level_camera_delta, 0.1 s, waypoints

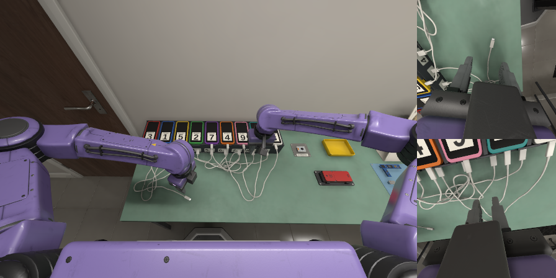R 202 590 352, 0 100 0, 100 0 -1, 22. L -85 581 203, 0 100 0, -45 0 -90, 51. Base. Head 0 55. Camera 1542, 0 82 57, 100 0 0

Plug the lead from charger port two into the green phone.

R500500500500499501500 L490556492499500500500 B500500500 E501500
